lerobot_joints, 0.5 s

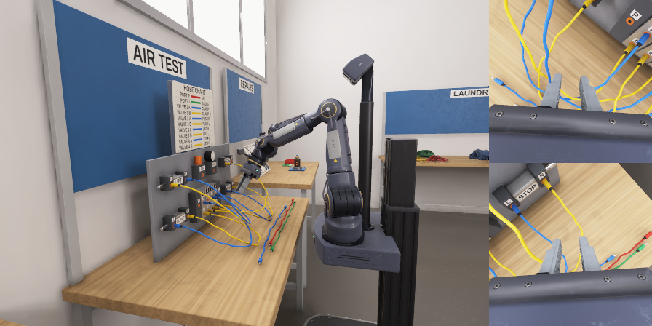R joints -76 26 -83 100 -14 48 36, 489 -284 278, 42 -31 -85, -57 -82 2, 26. L joints -77 35 -63 104 -20 47 65, 484 139 227, 44 32 -84, 58 -81 0, 26. Torso joints 468. Base. Camera 98 1299 511, 30 -95 -14, -96 -29 -3
{"right_j1.pos": -75.5, "right_j2.pos": 25.7, "right_j3.pos": -83.4, "right_j4.pos": 100.2, "right_j5.pos": -13.9, "right_j6.pos": 47.5, "right_j7.pos": 36.1, "right_grip.pos": 24, "left_j1.pos": -76.6, "left_j2.pos": 34.9, "left_j3.pos": -63.4, "left_j4.pos": 103.6, "left_j5.pos": -19.9, "left_j6.pos": 46.7, "left_j7.pos": 64.8, "left_grip.pos": 24, "t1.pos": 467.8, "forward.pos": 0.0, "left.pos": 0.0, "turn_left.pos": 0.0}

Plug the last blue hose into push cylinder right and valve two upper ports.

{"right_j1.pos": -72.7, "right_j2.pos": 37.1, "right_j3.pos": -88.3, "right_j4.pos": 111.2, "right_j5.pos": -9.9, "right_j6.pos": 40.3, "right_j7.pos": 52.9, "right_grip.pos": 24, "left_j1.pos": -78.8, "left_j2.pos": 41.3, "left_j3.pos": -73.2, "left_j4.pos": 113.8, "left_j5.pos": -17.0, "left_j6.pos": 44.5, "left_j7.pos": 79.4, "left_grip.pos": 24, "t1.pos": 468.3, "forward.pos": 0.0, "left.pos": 0.0, "turn_left.pos": 0.0}
